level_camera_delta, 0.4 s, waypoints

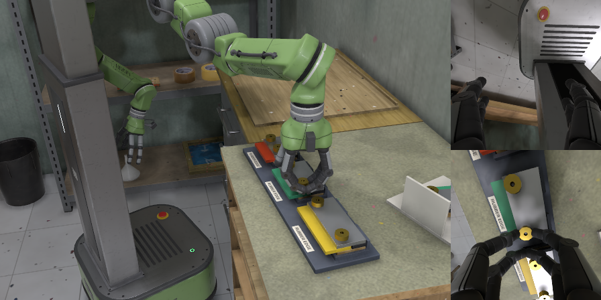R 128 542 786, 0 100 0, 100 0 3, 16, tips 17 -16 145, 18 16 146, -18 5 142, -18 -5 142. L -422 913 1579, -36 91 -22, 53 0 -85, 126, tips 18 74 147, 18 -74 147, -18 -74 147, -18 74 147. Base. Camera 1465, -3 50 86, 100 5 0

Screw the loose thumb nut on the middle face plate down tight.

R500499500500501500487t500499500i500501500m500501500r500499500 L500500500 B500500500
